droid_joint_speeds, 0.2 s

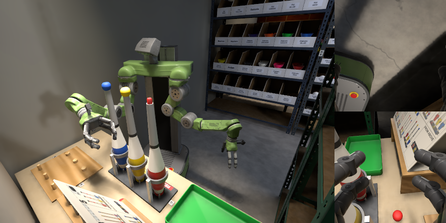R joints -5 38 61 33 86 -100 81, 695 59 954, 39 85 -35, 91 -42 -1, 57, tips 19 -36 147, 18 37 147, -18 36 147, -18 -37 147. L joints 74 -30 87 49 130 135 -105, 187 561 532, 0 0 -100, 94 33 0, 126, tips 18 74 147, 18 -74 147, -18 -74 147, -18 74 147. Torso joints 355. Base. Camera 1125 483 1341, -84 -31 -45, -32 95 -5

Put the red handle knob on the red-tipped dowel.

[0.00, -0.36, -0.19, 0.15, -0.01, 0.28, -0.48, 0.55, 0.000, 0.000, 0.000, 0.000, 0.000, 0.000, 0.000, 0.000, 0.000, 0.000, 0.000, 0.000, 0.00, 0.00, 0.00, 0.00, 0.00, 0.00, 0.00, 0.00, 0.000, 0.000, 0.000, 0.000, 0.000, 0.000, 0.000, 0.000, 0.000, 0.000, 0.000, 0.000, 0.000, 0.000, 0.000, 0.00]
